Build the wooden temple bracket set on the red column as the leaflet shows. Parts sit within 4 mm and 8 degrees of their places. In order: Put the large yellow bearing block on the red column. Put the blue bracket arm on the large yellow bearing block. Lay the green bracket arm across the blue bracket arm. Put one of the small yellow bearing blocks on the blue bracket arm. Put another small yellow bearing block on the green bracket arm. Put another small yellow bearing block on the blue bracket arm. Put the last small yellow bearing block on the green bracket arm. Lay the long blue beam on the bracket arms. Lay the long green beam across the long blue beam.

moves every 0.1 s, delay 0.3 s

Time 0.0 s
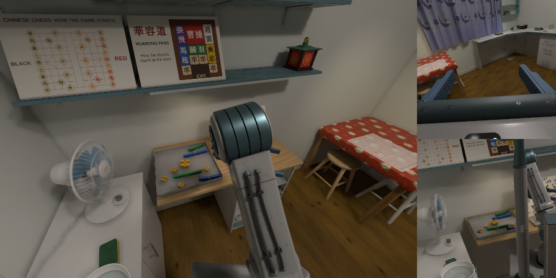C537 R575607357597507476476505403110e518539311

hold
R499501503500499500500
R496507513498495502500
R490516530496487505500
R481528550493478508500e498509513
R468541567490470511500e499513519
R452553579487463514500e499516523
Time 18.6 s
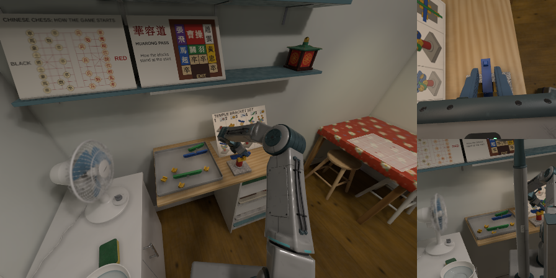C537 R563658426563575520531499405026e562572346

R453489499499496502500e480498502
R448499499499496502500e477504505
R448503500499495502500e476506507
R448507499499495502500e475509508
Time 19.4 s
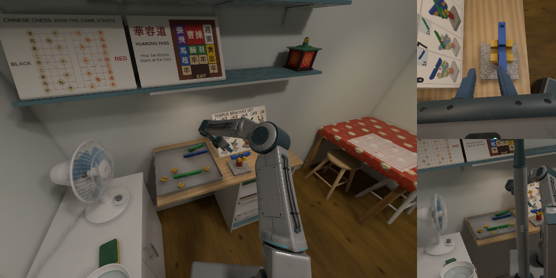C537 R533649426557579524540499408036e549571347

R449513499499495502500
R450514499499495502500
R450515499499495502500
R450515499499495502500e468524503
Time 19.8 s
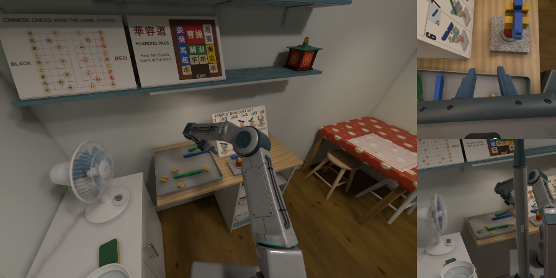C537 R514653426554580526545498411036e537577350

R451516499499496502500
R455515500500496502500
R461513499500496502500
R471509499
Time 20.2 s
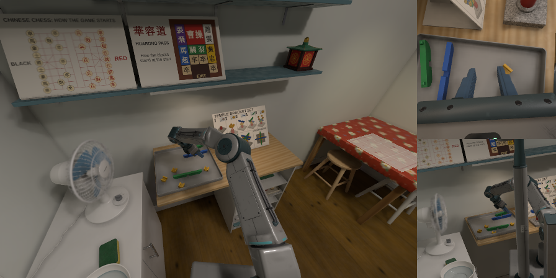C537 R490659425549583528552498415036e523586352

R481506500500498501500
R491504500
R497501500
hold
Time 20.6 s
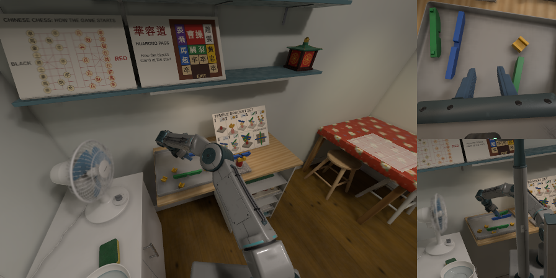C537 R474665425546584529556499417036e511595351

R500500500
hold
B507500500
B521500500
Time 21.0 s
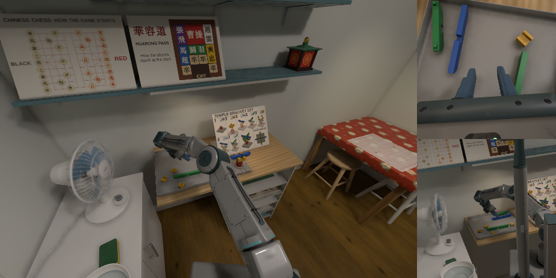C537 R471666425545584530557499418036e508596350

R500501501499500500500 B537500500
B550500499
B556500499
B557500500
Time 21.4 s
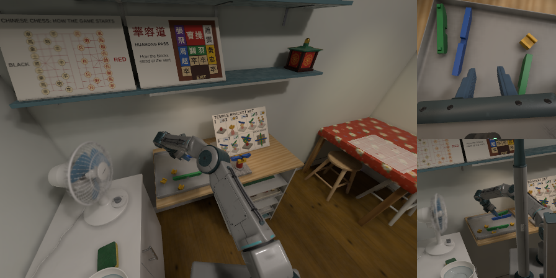C537 R471665425545584530557499418036e509596349

B552500500
B542500500
B527500500
hold
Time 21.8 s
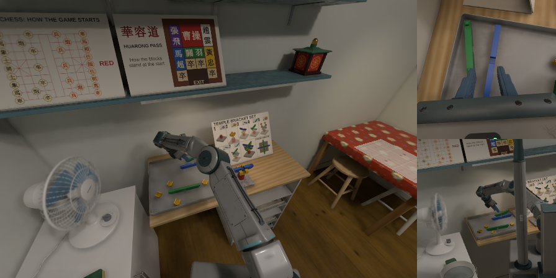C537 R471666425545584530557499418036e508596350

hold
hold
hold
hold
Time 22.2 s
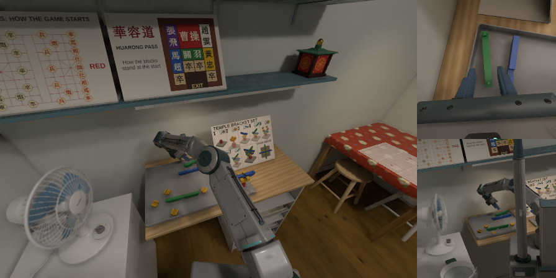C537 R471666425545584529557498418036e508597350

hold
R500501500
R501508500
R501516501
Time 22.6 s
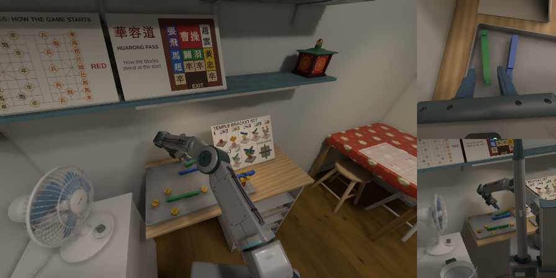C537 R471666425545584530557499418036e508596350

R502524501501500500500
R501528501
R501525500
R500518500
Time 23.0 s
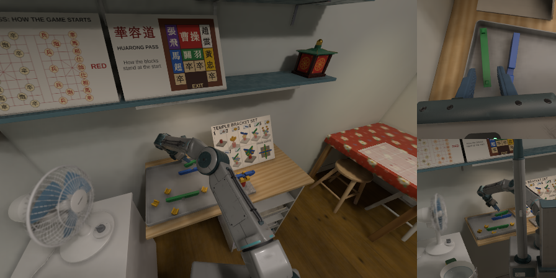C537 R471670425545584530557499418036e508598351

R500510500
R501506500
hold
hold
